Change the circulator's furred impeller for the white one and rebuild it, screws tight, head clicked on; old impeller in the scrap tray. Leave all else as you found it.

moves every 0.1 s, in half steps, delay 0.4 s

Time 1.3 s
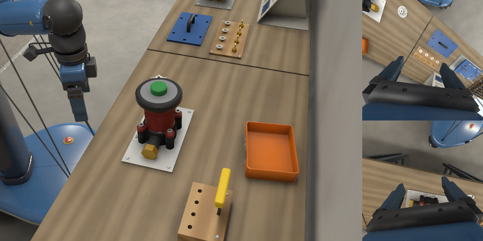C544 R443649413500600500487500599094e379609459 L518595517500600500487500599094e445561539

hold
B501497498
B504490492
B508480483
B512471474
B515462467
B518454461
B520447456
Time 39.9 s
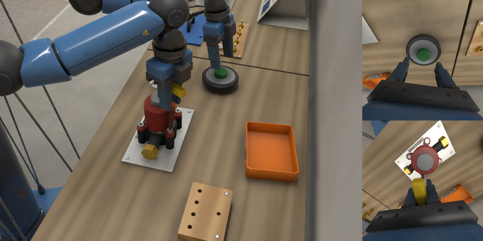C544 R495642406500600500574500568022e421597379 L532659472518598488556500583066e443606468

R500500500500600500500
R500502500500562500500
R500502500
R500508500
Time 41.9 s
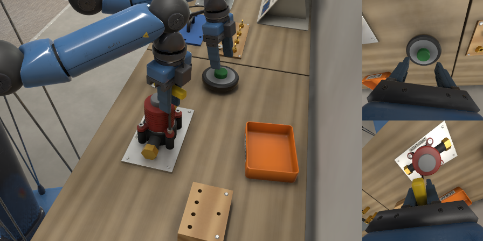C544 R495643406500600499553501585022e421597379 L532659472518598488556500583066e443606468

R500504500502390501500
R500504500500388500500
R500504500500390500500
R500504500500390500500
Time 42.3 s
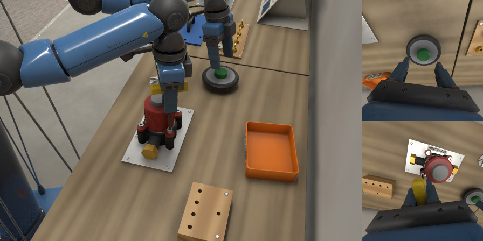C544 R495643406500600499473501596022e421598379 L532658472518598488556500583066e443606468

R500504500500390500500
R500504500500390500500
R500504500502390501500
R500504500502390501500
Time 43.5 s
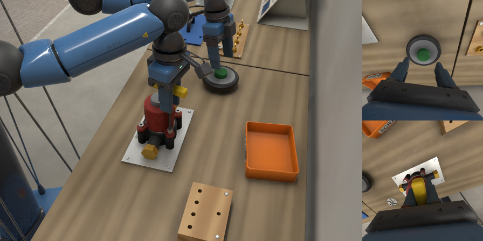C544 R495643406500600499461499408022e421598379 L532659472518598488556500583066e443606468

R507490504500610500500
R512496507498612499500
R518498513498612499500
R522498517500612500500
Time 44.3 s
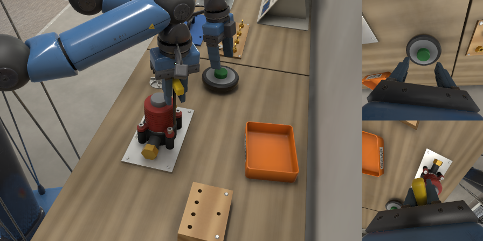C544 R498640408500600499402500478022e424596380 L532659472518598488556500583066e443606468

R501498538500612500500
R494498534500614500500
R490500529500614500500
R490498525501612498500
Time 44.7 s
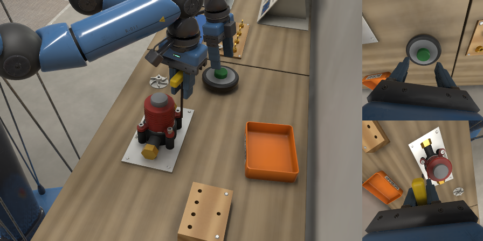C544 R502640415500600500420500560022e428592384 L532659472518598488556500583066e443606468

R490498517501612498500
R492500509500614500500
R496504502500614500500
R500506500500612500500
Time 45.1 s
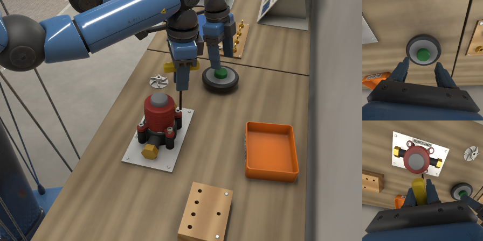C544 R501640422500600500493500600022e430590388 L532659472518598488556500583066e443606468

R500508500500612500500
R500508500500612500500
R500508500501612498500
R500508500501606498500
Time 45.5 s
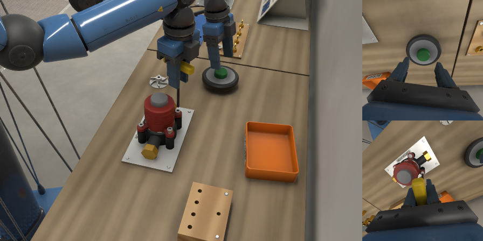C544 R500640424500600500571500570022e429590389 L532659472518598488556500583066e443606468

R500506500500566500500
R498504499
R500508500500504500500
R500514500
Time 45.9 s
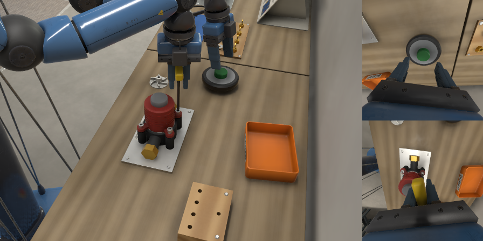C544 R500642424500600500600500493022e429591388 L532659472518598488556500583066e443606468

R500510500
hold
hold
hold
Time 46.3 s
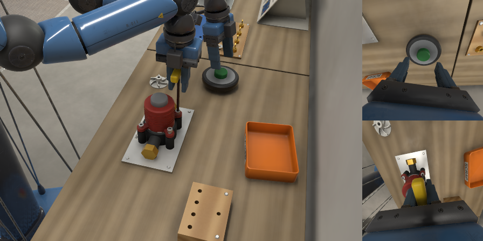C544 R500644424500600500596500473022e428591388 L532659472518598488556500583066e443606468

R500504500500454500500
R500504500500410500500
R500504500500394500500
R500504500500392500500
R500504500500390500500
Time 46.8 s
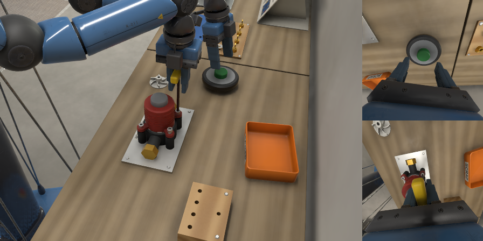C544 R500644424500600500596500473022e429591388 L532659472518598488556500583066e443606468

R500504500500392500500
R500504500500392500500
R500504500500392500500
R500504500500392500500
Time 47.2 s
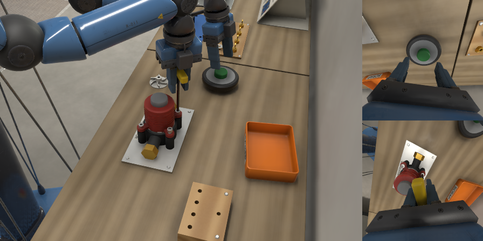C544 R500644424500600500590500544022e429591388 L532658472518598488556500583066e443606468

R500504500500392500500
R500504500500392500500
R500504500500392500500
R500504500500392500500
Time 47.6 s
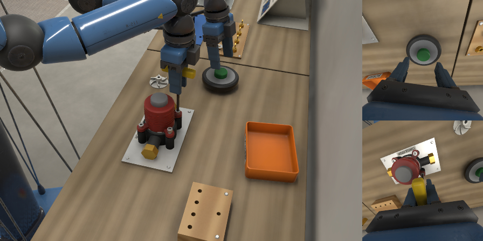C544 R500644424500600500530500596022e428591388 L532658472518598488556500583066e443606468

R500504500500392500500
R500504500500392500500
R500504500502392501500
R500504500502392501500
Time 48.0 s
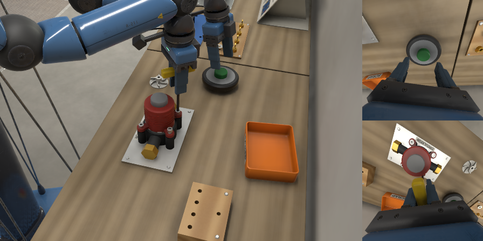C544 R500644424500600499451500587022e428591388 L532658472518598488556500583066e443606468

R500504500500392500500
R500504500501392498500
R500504500500392500500
R502504501500392500500
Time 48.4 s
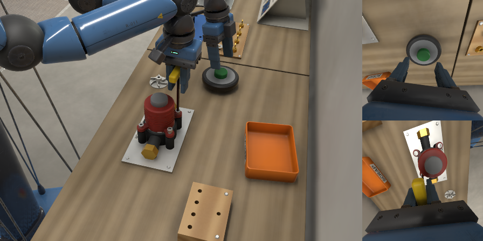C544 R500644424500600499403500525022e429591388 L532658472518598488556500583066e443606468

R500504500500392500500
R500504500502392501500
R500502500502392501500
R500502500500392500500
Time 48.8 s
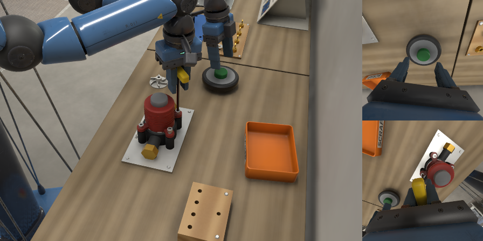C544 R500644424500600499415500447022e428591388 L532658472518598488556500583066e443606468

R500500500500400500500
R500494500500442500500
R500488500500494500500
R500488500500548500500
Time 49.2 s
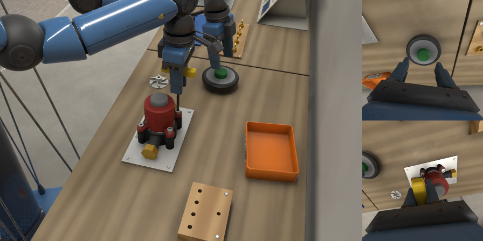C544 R500644424500600500480500402022e429591388 L532659472518598488556500583066e443606468

R500494500501586498500
R498498499501604498500
R498498499500606500500
R500498500499606502500
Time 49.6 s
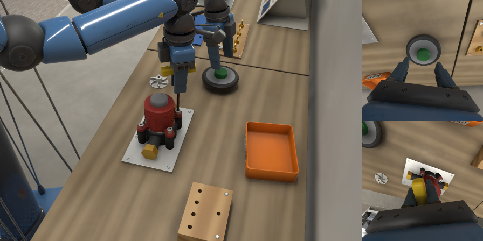C544 R500643424500600499523499403022e429591388 L532659472518598488556500583066e443606468

R500500500500606500500
R500500500500606500500
R499500502500608500500
R499498502500608500500
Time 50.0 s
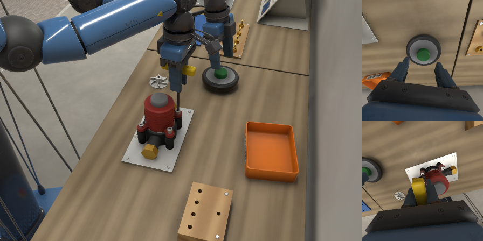C544 R500642424500600500452500412022e428591388 L532659472518598488556500583066e443606468

R498498499500606500500
R498498499500606500500
R500500500500606500500
R500500500500606500500
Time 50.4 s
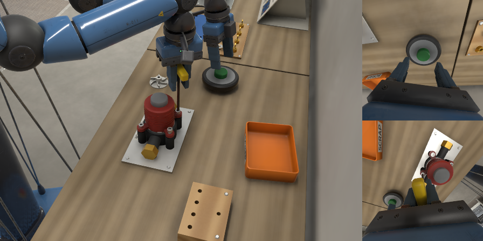C544 R500643424500600500403500474022e429591388 L532659472518598488556500583066e443606468

R500498500500606500500
R499498502500608500500
R499500502500608500500
R500500500500606500500
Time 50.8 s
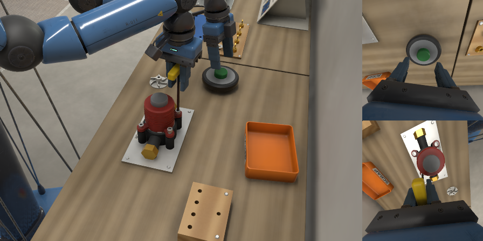C544 R500642424500600500415500552022e428591388 L532659472518598488556500583066e443606468

R500498500500606500500
R500498500500608500500
R500498500500608500500
R500500500500606500500
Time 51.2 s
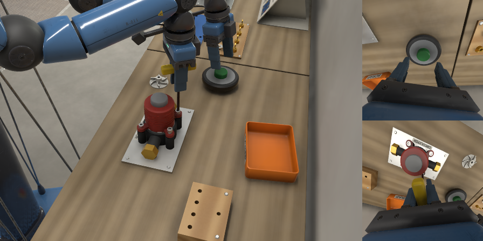C544 R500643424500600500480500598022e428591388 L532659472518598488556500583066e443606468

R500500500500606500500
R498498499500606500500
R498498499498606499500
R500500500498608499500
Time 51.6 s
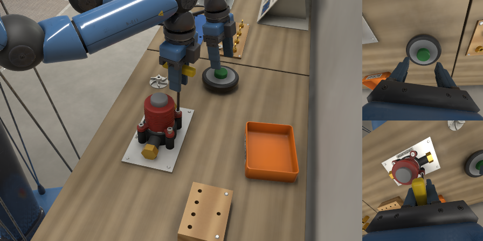C544 R500642424500600500557500582022e429591388 L532659472518598488556500583066e443606468

R500500500500600500500
R500500500500562500500
R500502500
R500508500
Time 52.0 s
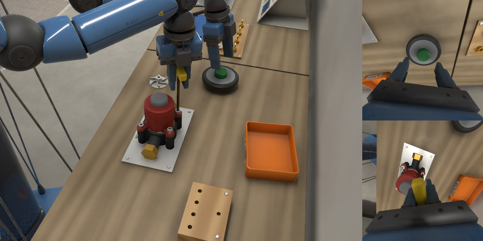C544 R500642424500600500599500515022e429591388 L532659472518598488556500583066e443606468

R498514499501500498500
R500510500
R500504500500500500500
hold
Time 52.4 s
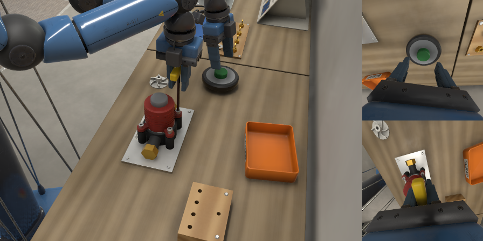C544 R500643424500600499595500467022e429590389 L532659472518598488556500583066e443606468

hold
R500504500500454500500
R500504500500408500500
R500504500500392500500
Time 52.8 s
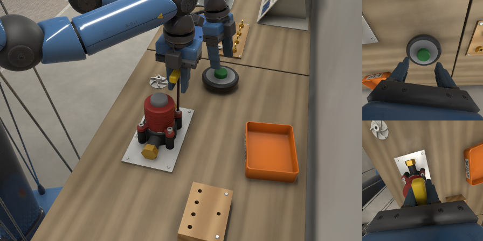C544 R500644424500600500594500467022e429591388 L532658472518598488556500583066e443606468

R500504500500392500500
R500504500500392500500
R500504500500390500500
R500504500500390500500
